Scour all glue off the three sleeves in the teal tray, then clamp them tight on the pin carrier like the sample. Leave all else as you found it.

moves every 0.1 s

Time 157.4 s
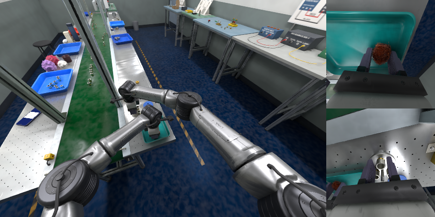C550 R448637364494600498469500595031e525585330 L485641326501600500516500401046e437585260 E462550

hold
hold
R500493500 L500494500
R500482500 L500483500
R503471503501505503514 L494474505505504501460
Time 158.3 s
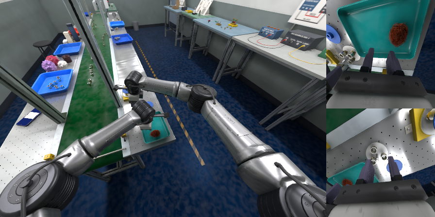C550 R454621369477597511499489599042e542580336 L475628334497595530493530405029e426576256 E462550

R529499521506534525500 L462491532535526508500
R529506522504532526500 L466498532533524508500
R528511521502529526500 L475511531529520507500
R525513518501523522500 L485520526523515506500
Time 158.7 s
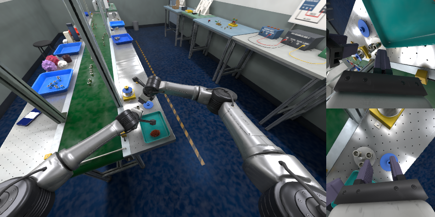C550 R466623378454582533547491588045e566587337 L461627348505572570460565436000e414580248 E462550

R520511513501517517500 L494522517514509504500
R511507508501510510500 L499516510507504502500
R504503504500504504500
R500501502500501501500
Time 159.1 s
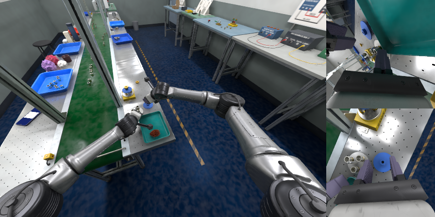C550 R472626382447574542562500578045e573591336 L459634353509562578452571449000e415587248 E462550

L499500500
hold
R498505501500500500493
R495514504
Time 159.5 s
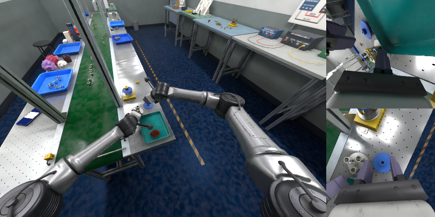C550 R472627382447573542562500578045e573592336 L459634353509562578452571449000e415587248 E462550

R492521506
R493523506
R495521503
R498516502
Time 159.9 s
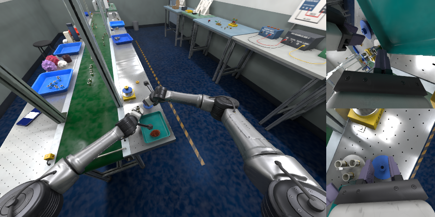C550 R469635384447573542562500578038e569596335 L459634353509562578452571449000e415587248 E462550

R500510500
R500505500
hold
hold
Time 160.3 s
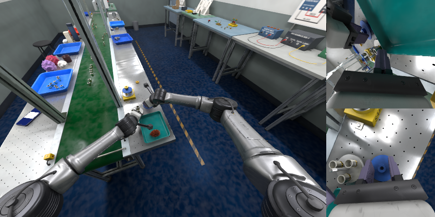C550 R469638384447573542562500578038e569597334 L459634353509562578452571449000e415587248 E462550

R500500500500500500462
hold
hold
hold
hold
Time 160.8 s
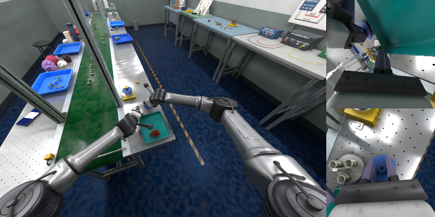C550 R469638384447573542562500578023e569597334 L459634353509562578452571449000e415587248 E462550

hold
hold
hold
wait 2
R501489500
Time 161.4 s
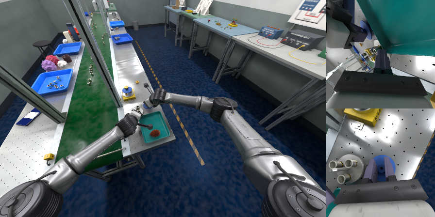C550 R469638384447573542562500578021e569597334 L459634353509562578452571449000e415587248 E462550

R501477500
R500464501e503482505
R499458499e503480505
R501456491e507480504
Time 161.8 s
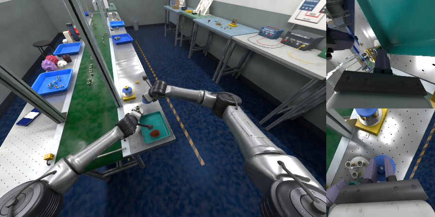C550 R469623384447573543562500578021e570591336 L459634353509562578452571449000e415587248 E462550

R504462482
R505474478
R504487479
R502495487
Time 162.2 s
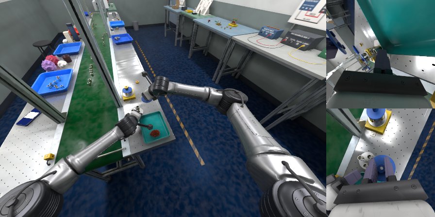C550 R471613375447573543562500578021e574587337 L459634353509562578452571449000e415587248 E462550

hold
hold
hold
R496501498500495501500 L500498494
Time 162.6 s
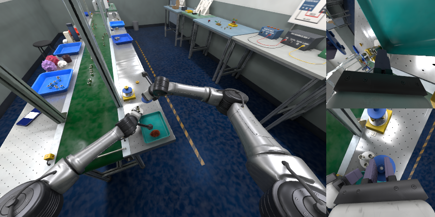C550 R471613375447573542562500579021e574587337 L459634353509562578452571449000e415587248 E462550

R492502496500489501500 L499495487
R487503494500482500500 L497493482
R484504492500477500500 L497492480
R481504491500473500500 L498494483
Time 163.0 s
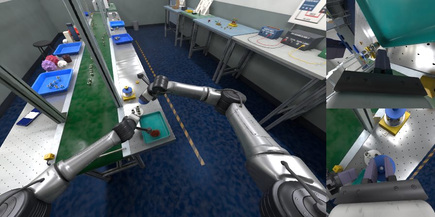C550 R465615372437573526538500593021e573587337 L458631345509562578452571449000e410587244 E462550

R481504490500471500500 L499496489
R481504490500470500500 L500498495
R481506490500470500500
R481508490500472501500 L500500500
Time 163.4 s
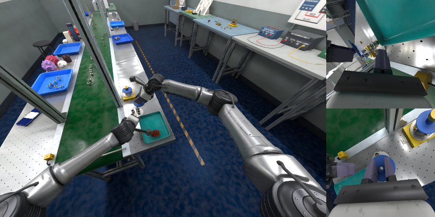C550 R457617368432573497496501600021e564589337 L458630343509562578452571449000e407586242 E462550

R482510490500474501500
R485512492501480500500
R489513494501486500500
R494512497500492500500
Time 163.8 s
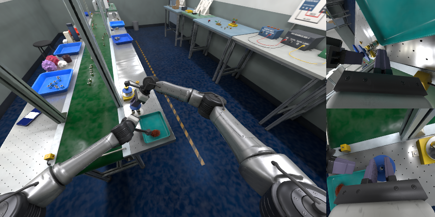C550 R451622365435573479470500595021e554592336 L458630343509562578452571449000e408586242 E462550

R498510499
R500508500
R500507500
hold
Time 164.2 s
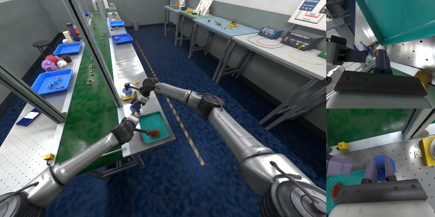C550 R451625365435573478469500595021e552594335 L458630343509562578452571449000e407586242 E462550

hold
hold
hold
R500504500
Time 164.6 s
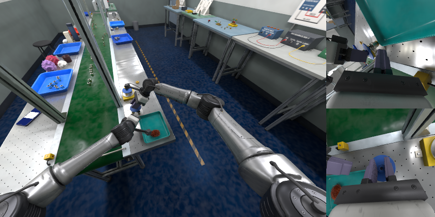C550 R451625365435573478469500595021e552594335 L458630343509562578452571449000e407586242 E462550

R500508500
R500510500
R500508500
R499507500
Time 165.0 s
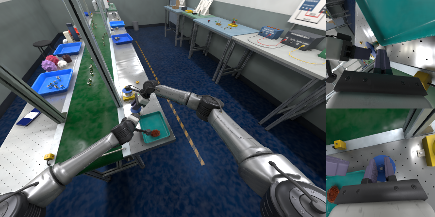C550 R451629365435573478469500595021e552595335 L458630343509562578452571449000e407586242 E462550

R499504500
R500502500
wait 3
R499500500500500500513
hold
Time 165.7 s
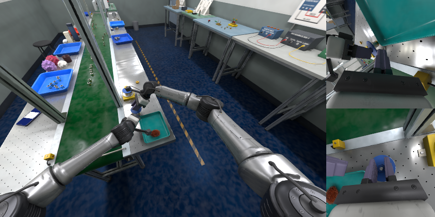C550 R451630365435573478469500595021e552596334 L458630343509562578452571449000e407586242 E462550

hold
hold
R500500500
hold
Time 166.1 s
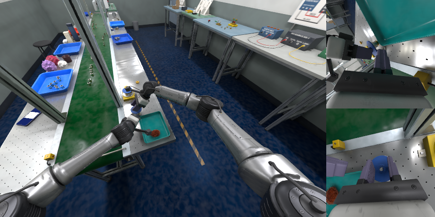C550 R451630365435573478469500595034e552596334 L458630343509562578452571449000e408586242 E462550

R502494501500500500516 L501496498
R504483502 L501488495
R507477507501507501500 L500477492
R511479516501519502500 L500468490
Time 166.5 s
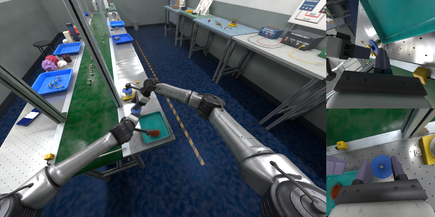C550 R452624366434573481472500596050e554593335 L459625341509562578452571449000e406584241 E462550

R514486523501529503500 L501465489
R515492525501534504500 L502467488
R514497526502535504500 L501473490
R514498526502535504500 L500481494
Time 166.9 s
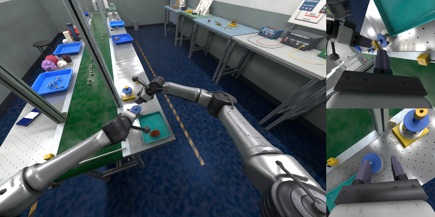C550 R458620376430569515518497598050e565590337 L459612336509562578452572449000e402576238 E462550

R514498526501535505500 L500489497
R516498526501535505500
R516499525501535504500
R516498524502534504500
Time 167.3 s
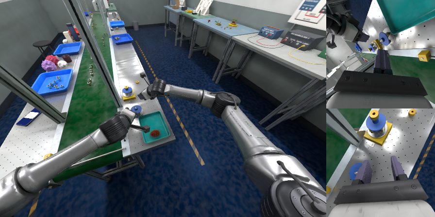C550 R465619387442565549563498578050e568591336 L459609336509562578452571449000e401574238 E462550

R513499520502529503500
R511499516501523503500
R508499512501517502500
R506500507500511501500
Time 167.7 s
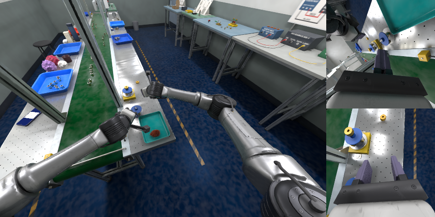C550 R470619394459561568586500551050e565594335 L459609336509562578452571449000e401574238 E462550

R503501504500506500500
hold
hold
hold
R501500500
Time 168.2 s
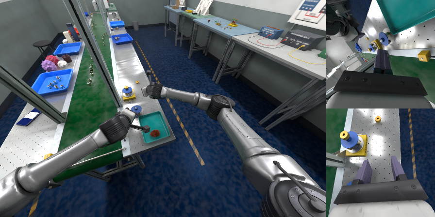C550 R470619395463561570588500547050e564595335 L459609336509562578452571449000e401574238 E462550

R502500500 B500500501
R504500501 B500500502
R505500501500501500500 B500500504
R507500502 B500500505
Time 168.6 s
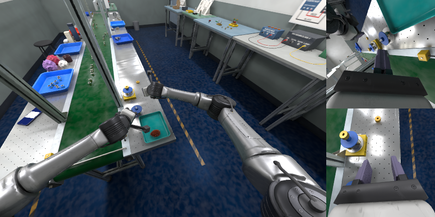C550 R472619396463561570589500546050e565595335 L459609336509562578452571449000e401574238 E462550

R508500502500501500500 B500500506
R510500502500501500500 B500500507
R511500502500502500500e509495501 B500500508
R513500503500502500500e509496501 B500500510
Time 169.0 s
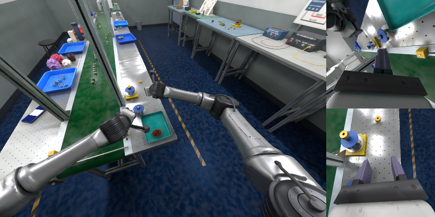C550 R476619396465561571589500545050e569594335 L459609336509562578452571449000e401574238 E462550

R514499504500502500500 B500500511
R516500504500502500500 B500500512
R518500504500503500500 B500500512
R519500504500503500500 B500500514
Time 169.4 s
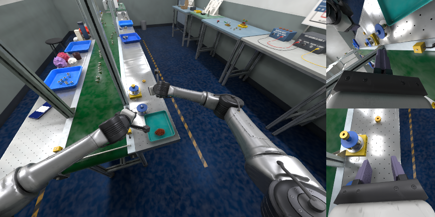C550 R482619398467561572591500542050e574593335 L459609336509562578452571449000e401574238 E462550

R521500504500503500500 B500500515
R521500504500503500500 B500500516
R523500504500504500500 B500500517
R524500504500504500500 B500500518
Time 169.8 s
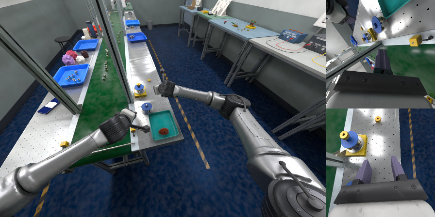C550 R491619400470561574593500537050e580593334 L459609336509562578452571449000e401574238 E462550

R526500503500504500500 B500500518
R527500503500504500500 B500500519
R529500503500504500500 B500500520
R529501503500504500500 B500500521
